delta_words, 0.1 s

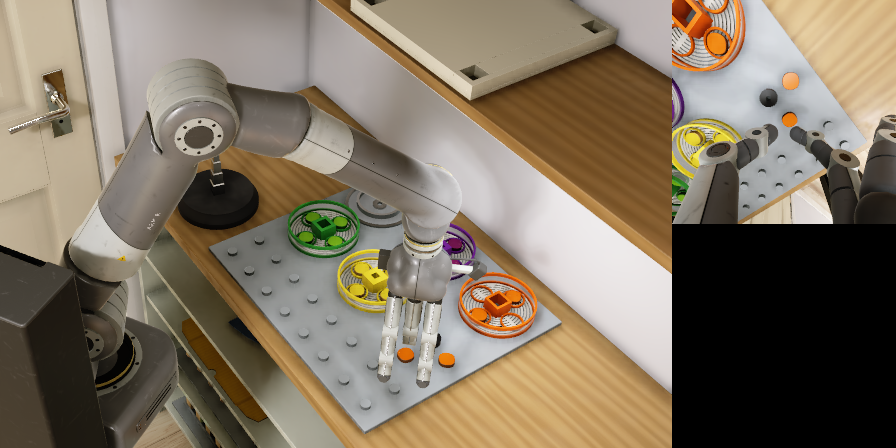R 171 1203 1100, 0 100 0, -17 0 -98, 15, tips 0 -20 176, 30 123 159, 0 18 178, -30 125 157. Base. Camera 1283, 3 67 74, 100 -4 0

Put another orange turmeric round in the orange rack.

R left 6 down 11 near 15 ccw 3t500500500i500503497m500500500r500500499 B500500500
